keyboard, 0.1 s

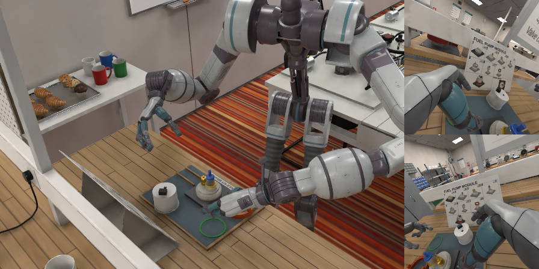R -215 984 1414, 46 64 -61, -80 -1 -60, 103, tips 21 -4 153, 30 120 154, 6 119 154. L -34 1061 1139, -54 58 61, 75 0 66, 53, tips 21 -8 153, 21 -108 155, 9 -55 92. Camera 1175, -4 57 82, 100 7 0

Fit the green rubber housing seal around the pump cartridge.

L> a1 f10 s11 e2
